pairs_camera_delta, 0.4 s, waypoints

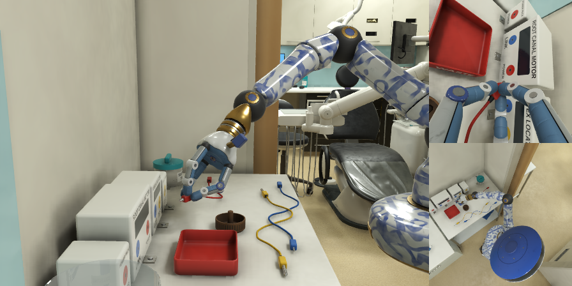R -50 98 860, -52 73 -45, -86 -46 25, 6, tips 0 -13 146, 5 2 145, -13 8 146. Base. Camera 1269, 0 -98 -20

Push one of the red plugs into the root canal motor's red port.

position x=-8 y=+11 z=-32 rotation rx=-2.1 ry=+23.7 rz=+7.7 grip=-6 thumb thumb_x=-1 thumb_y=+9 thumb_z=-4 index index_x=-1 index_y=-1 index_z=-1 middle middle_x=+9 middle_y=-10 middle_z=-6 | base forward=+0 left=+0 turn_left=+0.0
